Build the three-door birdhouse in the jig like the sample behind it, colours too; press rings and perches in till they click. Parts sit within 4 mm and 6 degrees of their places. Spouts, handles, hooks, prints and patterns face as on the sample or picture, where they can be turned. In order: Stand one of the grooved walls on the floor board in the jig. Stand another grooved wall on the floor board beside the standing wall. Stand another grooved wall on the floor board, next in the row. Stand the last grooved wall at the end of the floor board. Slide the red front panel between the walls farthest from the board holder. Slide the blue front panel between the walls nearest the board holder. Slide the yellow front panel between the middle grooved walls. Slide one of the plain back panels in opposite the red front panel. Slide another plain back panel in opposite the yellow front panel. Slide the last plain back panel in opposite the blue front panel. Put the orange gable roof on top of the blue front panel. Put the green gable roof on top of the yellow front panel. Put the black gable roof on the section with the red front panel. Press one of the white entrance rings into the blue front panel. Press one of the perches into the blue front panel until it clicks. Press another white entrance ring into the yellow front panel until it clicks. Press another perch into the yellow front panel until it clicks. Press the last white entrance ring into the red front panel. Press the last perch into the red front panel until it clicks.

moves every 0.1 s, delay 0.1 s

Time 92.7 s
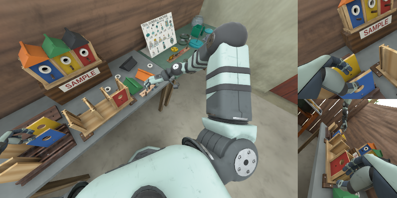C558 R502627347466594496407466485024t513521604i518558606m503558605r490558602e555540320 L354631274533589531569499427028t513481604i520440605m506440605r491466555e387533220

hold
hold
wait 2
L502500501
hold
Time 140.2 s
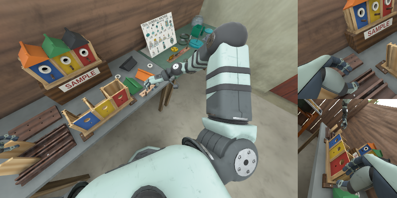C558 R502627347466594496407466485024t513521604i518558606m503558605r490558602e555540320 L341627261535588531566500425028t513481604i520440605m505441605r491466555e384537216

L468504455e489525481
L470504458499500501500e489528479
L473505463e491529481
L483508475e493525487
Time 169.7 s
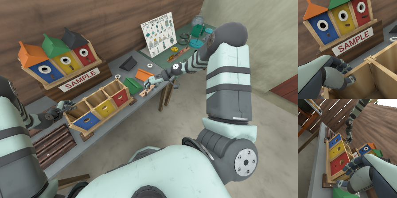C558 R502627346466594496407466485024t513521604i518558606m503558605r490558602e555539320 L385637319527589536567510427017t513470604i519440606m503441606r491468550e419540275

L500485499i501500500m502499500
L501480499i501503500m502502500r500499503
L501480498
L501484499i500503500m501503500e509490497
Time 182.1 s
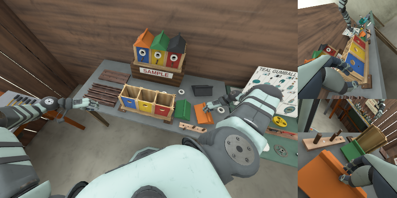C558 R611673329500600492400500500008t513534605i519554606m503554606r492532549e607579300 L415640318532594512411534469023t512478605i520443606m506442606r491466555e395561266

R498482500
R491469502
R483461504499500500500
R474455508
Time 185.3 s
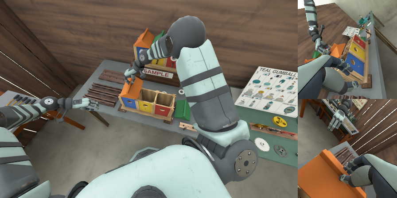C558 R469624355500600491401501515008t513534605i519554606m503554606r492532549e521536312 L415640317532594512411534469023t512478605i520443606m506442606r491466555e396560266

R495516500
R501509499
hold
hold
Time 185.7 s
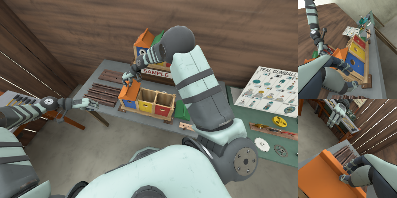C558 R467629356499600492401501516008t513534605i519554606m503554606r492532549e519539313 L415640317532594512411534469023t512478605i520443606m506442606r491466555e395560266

hold
hold
hold
R503498499
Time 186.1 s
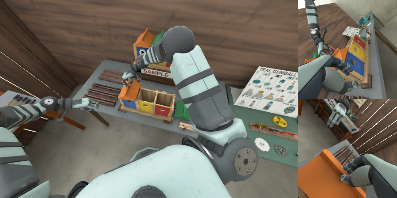C558 R467629356499600492401501516008t513534605i519554606m503554606r492532549e519539313 L415640317532594512411534469023t512478605i520443606m506442606r491466555e395560266

hold
hold
hold
R503503498502504503500
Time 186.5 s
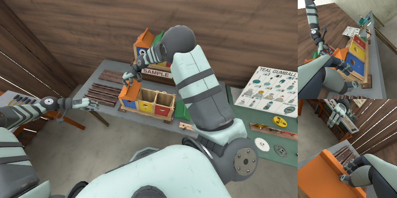C558 R467629356499600492401501516008t513534605i519554606m503554606r492532549e519539313 L415640317532594512411534469023t512478605i520443606m506442606r491466555e395560266

R505507497504507505500
R505508498503506504500
R502506499501502502500
R501506499
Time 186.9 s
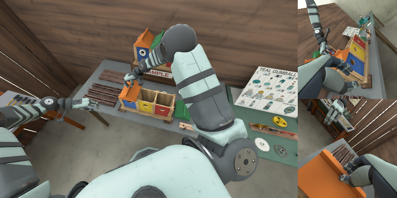C558 R468632356494600495403495522008t513534605i519554606m503554606r492532549e520538313 L415640317532594512411534469023t512478605i520443606m506442606r491466555e395560266

R500505499
hold
hold
hold
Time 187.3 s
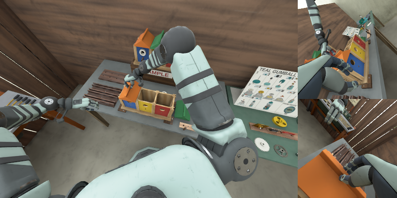C558 R468633356493600495403495522007t513534605i519554606m503554606r492532549e520539313 L415640318532594512411534469023t512478605i520443606m506442606r491466555e395560266

R501502499t501504498i499491497m500493497
Rt500501499i500497499m500498499
Rt500501500i500501500m500501500
Rt500502500
Rt500501499i500502500m500502500
R501501499t500500499i500502500m500502500
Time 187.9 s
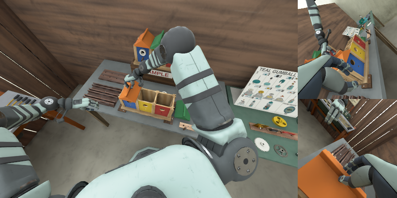C558 R468633356494600495403495522011t513532605i519555606m503555606r492532549e520539313 L415640318532594512411534469023t512478605i520443606m506442606r491466555e395560266

Rt500498499i500504500m500503500
Rt500491500i500505500m500506500r500500502
Rt500488500i501505500m501506500r500501504
Ri501502499m502504499r500501505
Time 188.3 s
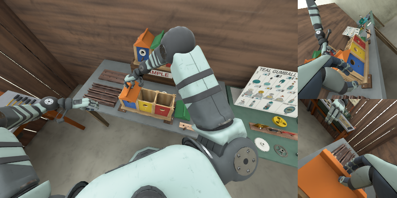C558 R468633356494600495403495522021t513527604i519560606m503560606r492532550e520539313 L415640318532594512411534469023t512478605i520443606m506442606r491466555e395560266

Rt500497500i501498499m502499499
R501494499t500497500i501501500m501501500r500501503
R501485499t500497500
R510480496501500499500i500501500m500501500
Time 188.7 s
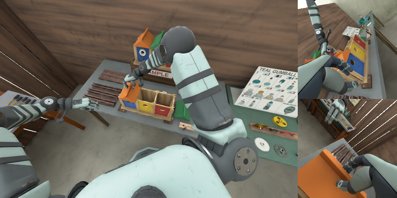C558 R469632355494600495403495522029t513520604i520561605m505562605r492533555e520537312 L415640317532594512411534469023t512478605i520443606m506442606r491466555e395560266

R522480493502500498500
R536489490503500496500m500499500
R546501488503500495500t500499500
R552508487503500496500
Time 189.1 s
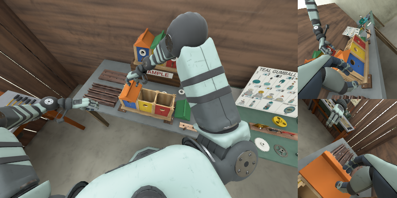C558 R479625353498600499402498522031t513518604i520561605m505562605r492534556e524529308 L415640318532594512411534469023t512478605i520443606m506442606r491466555e395560266

R554509488504500496500
R554507490504500497500
R554506492504500498500
R555505492503500499500
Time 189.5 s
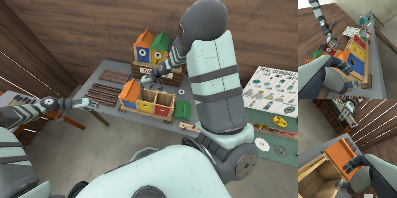C558 R502629349503600504403501522032t513517604i520561605m505562605r492534556e532525308 L415640318532594512411534469023t512478605i520443606m506442606r491466555e395560266

R555505492504500500500e527499505
R555505493504500500500
R555505493504500499500
R554504492503500499500
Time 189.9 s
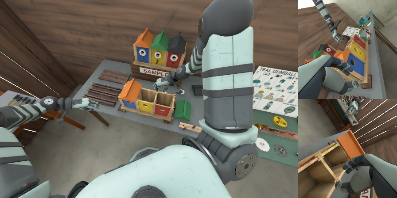C558 R525630346503599510403501523032t513517604i520561605m505562605r492534556e545524310 L415640318532594512411534469023t512478605i520443606m506442606r491466555e395560266

R554505492503500500500
R554509492504500500500
R553514492504500499500
R548523491503501499500
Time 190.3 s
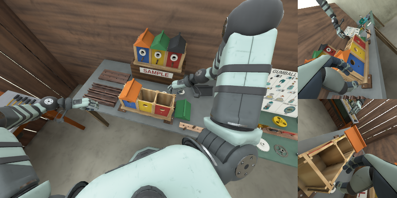C558 R548633343503599515403500523032t513517604i520561605m505562605r492534556e560528312 L415640318532594512411534469023t512478605i520443606m506442606r491466555e395560266

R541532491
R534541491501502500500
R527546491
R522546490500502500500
